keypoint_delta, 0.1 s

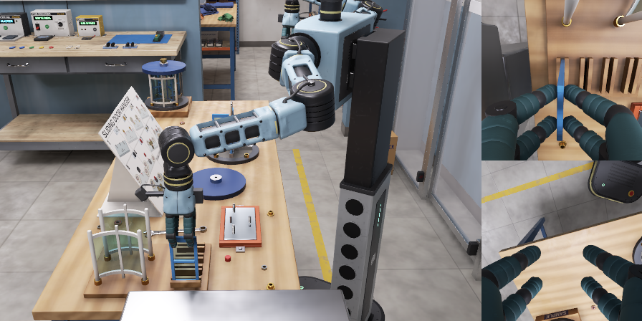R 196 432 1952, -2 100 0, -26 -1 -96, 40, tips 19 -28 131, 19 28 131, -19 28 131, -19 -29 131. L -132 611 872, 0 100 0, 0 0 100, 3, tips 19 9 131, 19 -11 132, -19 -12 131, -19 8 132. Base. Camera 755, 0 44 90, 100 1 0

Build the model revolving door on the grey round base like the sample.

Rt500500500i500501500m500501500r500500500 L500499500501499495501499504t500492496i500514493m500511495r500488494 B500500500
